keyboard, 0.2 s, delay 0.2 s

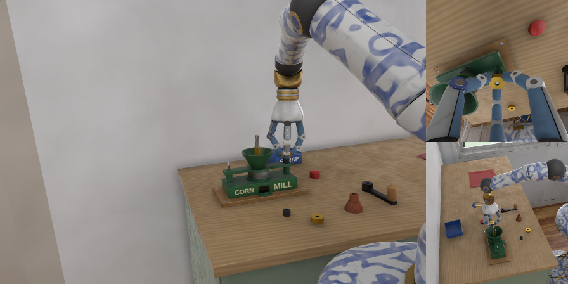R 189 260 890, -5 100 -1, 76 3 -65, 23, tips 0 -19 146, 18 8 145, -17 9 146. Base. Camera 369, -2 23 97, 100 8 0

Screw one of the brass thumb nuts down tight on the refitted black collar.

> a1 w1 e8 x15 index -1 1 0 middle 0 -2 -1
